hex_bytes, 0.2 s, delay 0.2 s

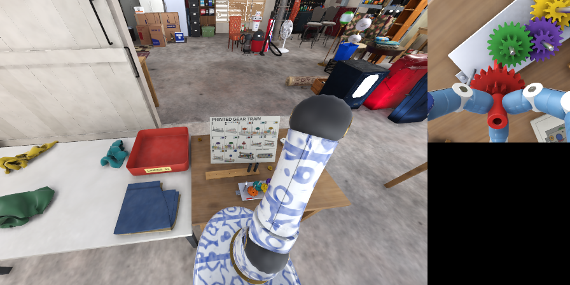R 385 641 376, 1 100 0, -49 0 87, 11, tips 0 -14 132, 11 6 132, -11 6 132. Base. Camera 779, 0 73 68, 100 0 0

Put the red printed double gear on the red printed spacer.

8007FE83B800800800FFF800800800800800800800800800800800800
